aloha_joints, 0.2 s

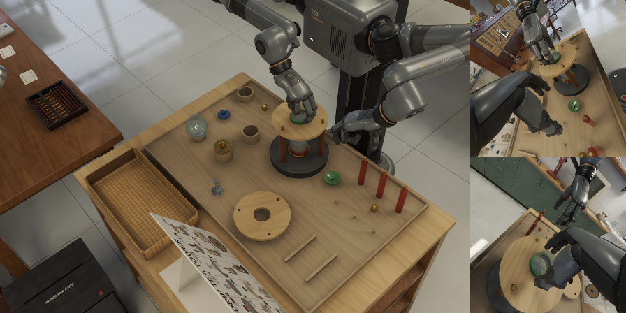R joints 104 36 -73 106 107 -51 2, 425 197 216, 0 2 -100, -1 100 2, 63, tips 17 7 124, 27 87 125, 6 87 125, -13 41 66. L joints 77 129 -67 119 146 -71 -54, 400 398 229, 0 0 -100, -50 87 0, 76, tips 16 0 124, 28 -93 125, 6 -93 125, -13 -41 66. Torso joints 544. Base. Camera 1092 943 1173, -33 -57 -75, -81 58 -9
[1.335, 2.256, -1.164, 2.069, 2.549, -1.239, -0.951, 0.80, 0.016, 0.000, 0.124, 0.028, -0.093, 0.125, 0.006, -0.093, 0.125, -0.013, -0.041, 0.066, 1.811, 0.622, -1.276, 1.842, 1.874, -0.889, 0.031, 0.66, 0.017, 0.007, 0.124, 0.027, 0.087, 0.125, 0.006, 0.087, 0.125, -0.013, 0.041, 0.066, 0.544, 0.000, 0.000, 0.000]

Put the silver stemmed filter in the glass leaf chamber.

[1.335, 2.257, -1.164, 2.069, 2.550, -1.239, -0.951, 0.80, 0.016, 0.000, 0.124, 0.028, -0.094, 0.125, 0.006, -0.093, 0.125, -0.013, -0.041, 0.066, 1.826, 0.625, -1.242, 1.822, 1.903, -0.927, 0.023, 0.66, 0.017, 0.007, 0.124, 0.027, 0.087, 0.125, 0.006, 0.087, 0.125, -0.013, 0.041, 0.066, 0.544, 0.000, 0.000, 0.000]
